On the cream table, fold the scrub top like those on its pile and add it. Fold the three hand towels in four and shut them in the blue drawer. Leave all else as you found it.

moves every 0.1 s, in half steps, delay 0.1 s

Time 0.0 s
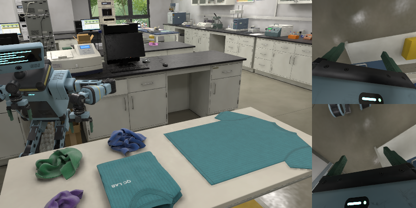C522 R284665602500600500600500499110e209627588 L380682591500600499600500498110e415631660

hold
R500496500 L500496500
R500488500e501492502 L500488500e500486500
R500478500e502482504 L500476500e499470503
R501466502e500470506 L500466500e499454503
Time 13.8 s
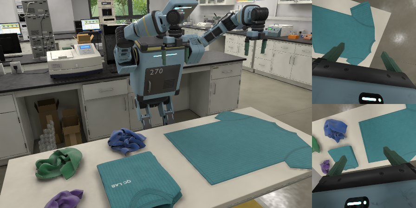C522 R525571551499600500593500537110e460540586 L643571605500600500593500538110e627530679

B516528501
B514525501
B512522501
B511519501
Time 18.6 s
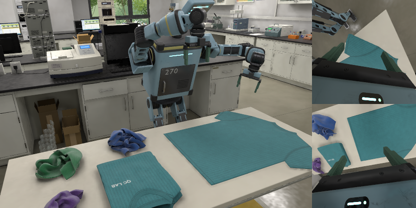C522 R549570548500600500592500538110e484540583 L649639644479598501584519450110e670587719

L444512475495536493500e506514452
L450510478494534492500e504508453
L453508481494532492500e503502455
L458506483494530492500e502502458
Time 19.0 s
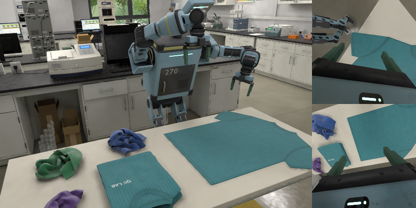C522 R549570548500600500592500538110e484540582 L637642638485599503569513429110e671590709

L463502485496528491500e502496458
L467502488496526491500e501492461
L472500490496522491500e501490467
L476500495497520493500e499494472
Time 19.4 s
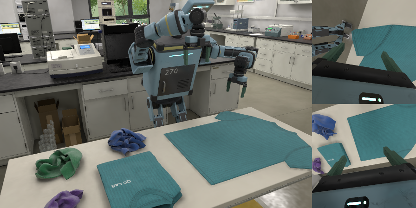C522 R549571548500600500592500538110e484540582 L628643635493600502553506415110e672590700

L482500494497516493500e499494477
L485500495498514494500e498494479
L488500498498512496500e498494484
L493500499498508496500e500494489
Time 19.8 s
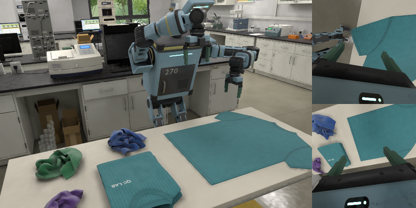C522 R549570548500600500592500538110e484540582 L624643633498600500542501409110e672588694

L495500498499504498500
hold
L500498500
hold
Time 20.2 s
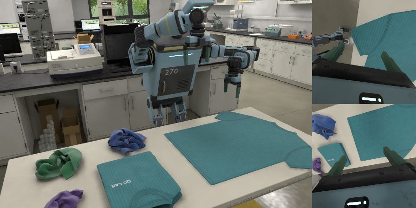C522 R549570548500600500592500538110e484540582 L623643633500600500538500408110e672587693

hold
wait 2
R505504502501500497500
R510508504504500494500
R516512508505500491500
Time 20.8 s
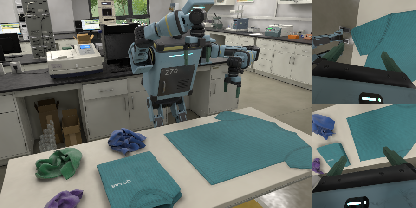C522 R550571548501600500592499538110e484540582 L623643633500600500538500408110e672587693

R524514512508502488500
R532516515511502485500e498506496
R536520520514502481500e494506496
R542520524515504479500
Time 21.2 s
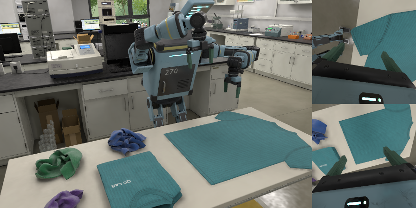C522 R555574551511599507592487537110e483542581 L623643633500600500538500408110e672587693

R546522528519506477500
R552516532523506471500e493520488
R557516537526508470500e489520489
R558510541531512470500e490526487
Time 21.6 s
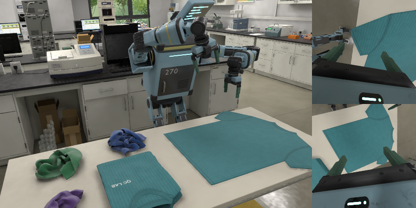C522 R566579557530593520589465529110e482546579 L623643633500600500538500408110e672587693

R560504545535514468500e492528486
R561500544541518468500e489536485
R559490543545522468500e486534486
R557484537550524469500e488536486
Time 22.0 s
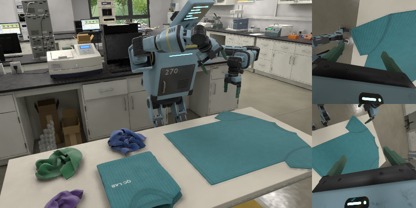C522 R579580567554575538580440506110e480552576 L623643633500600500538500408110e672587693

R554472532554528469500e484536487
R551472524559530471500e486540486
R545466514563532474500e482542488
R539468501569534478500e480548489
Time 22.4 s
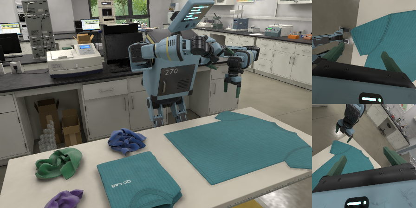C522 R591574573577542548562430463110e477560574 L623643633500600500538500408110e672587693

R533470486573536483500e481546491
R525476472576538486500e477546492
R519486462578540489500e478546494
R513502449582540494500e479546496
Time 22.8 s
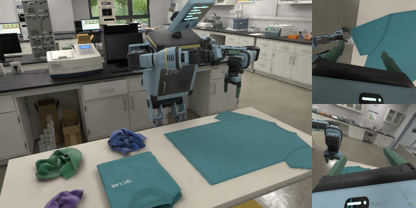C522 R598568569593507537536459417110e473569571 L623643633500600500538500408110e672588693

R506518441584540500500
R498540434586540503500
R492556434586540508500
R486578439585540512500
